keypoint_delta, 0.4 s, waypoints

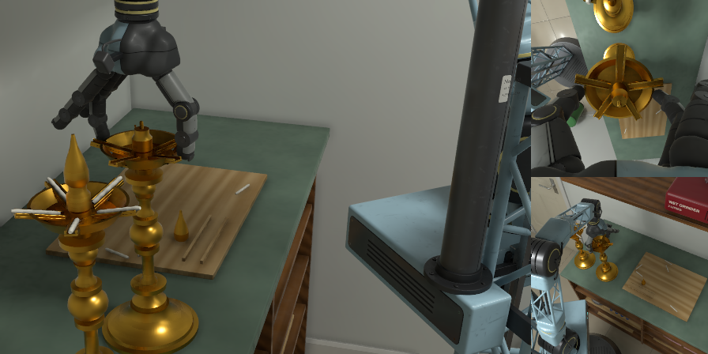R -171 411 1000, 0 100 0, -92 0 40, 119, tips 0 -73 176, 30 124 158, 0 69 178, -30 123 158. Base. Camera 756, 1 43 90, 100 -3 0

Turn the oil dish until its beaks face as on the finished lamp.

R500500500441501526560501474t500526502i500489509m500459498r500488509 B500500500
